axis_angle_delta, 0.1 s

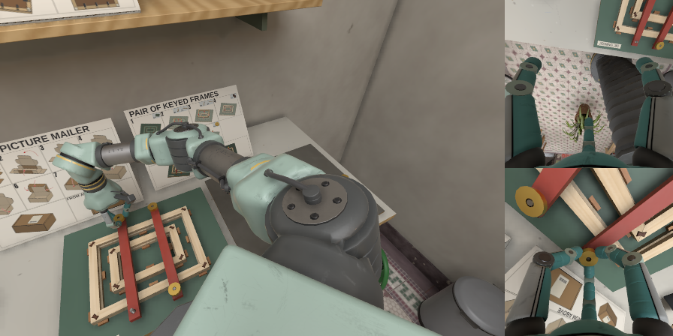R 601 -279 73, -1 0 -100, 32 95 0, 23, tips 0 -20 146, 17 9 146, -17 11 146. L 444 85 345, 0 0 -100, 0 -100 0, 142, tips 0 82 147, 71 -41 147, -71 -41 147. Base. Head -65 44. Camera 61 -76 685, 30 -65 -70, -91 -42 0

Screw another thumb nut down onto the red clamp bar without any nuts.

right position: 0.1 0.1 0.0; rotation: -0.01 0.00 -1.00 37.7; gripper: 0.8; thumb: 0.0 0.9 -0.4; index: -1.4 -0.3 -0.7; middle: 1.3 -1.1 -0.8
left position: 0.0 0.0 0.0; rotation: -0.70 0.71 -0.03 0.1
base: 0.0 0.0 0.0
